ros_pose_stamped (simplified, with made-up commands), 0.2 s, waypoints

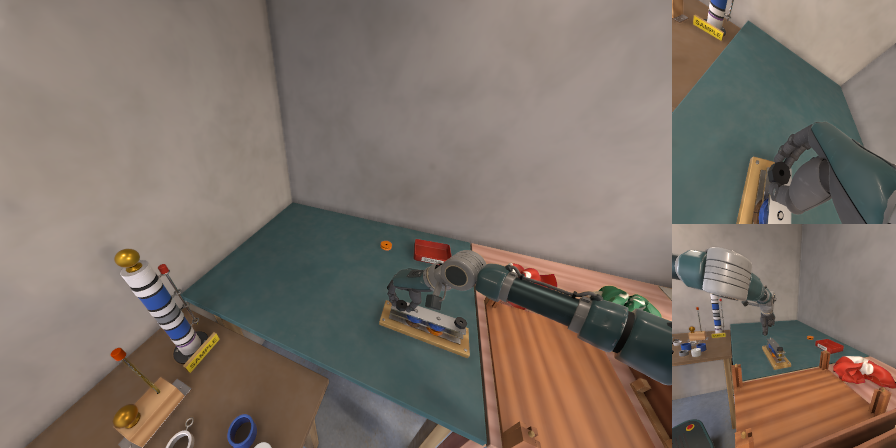R 533 -197 903, -1 0 -100, 67 74 -1, 23, tips 15 25 124, 24 63 126, 6 64 126, -10 43 56, -22 42 51. Base. Camera 141 -6 1453, 82 -1 -57, -2 -100 0
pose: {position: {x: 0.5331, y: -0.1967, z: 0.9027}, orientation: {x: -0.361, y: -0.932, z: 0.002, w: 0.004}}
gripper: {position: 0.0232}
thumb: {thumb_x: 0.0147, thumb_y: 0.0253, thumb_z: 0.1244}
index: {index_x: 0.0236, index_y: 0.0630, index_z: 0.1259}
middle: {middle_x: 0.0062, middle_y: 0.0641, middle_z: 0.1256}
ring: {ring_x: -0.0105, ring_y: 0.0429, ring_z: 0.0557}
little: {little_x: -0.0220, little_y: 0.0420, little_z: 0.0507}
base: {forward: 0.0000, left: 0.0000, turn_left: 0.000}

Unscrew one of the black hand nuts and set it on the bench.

pose: {position: {x: 0.5071, y: -0.1893, z: 0.9032}, orientation: {x: -0.437, y: -0.899, z: 0.001, w: 0.005}}
gripper: {position: 0.0082}
thumb: {thumb_x: 0.0167, thumb_y: 0.0433, thumb_z: 0.1194}
index: {index_x: 0.0226, index_y: 0.0530, index_z: 0.1219}
middle: {middle_x: 0.0062, middle_y: 0.0561, middle_z: 0.1225}
ring: {ring_x: -0.0107, ring_y: 0.0432, ring_z: 0.0556}
little: {little_x: -0.0212, little_y: 0.0412, little_z: 0.0512}
base: {forward: 0.0001, left: 0.0001, turn_left: 0.000}
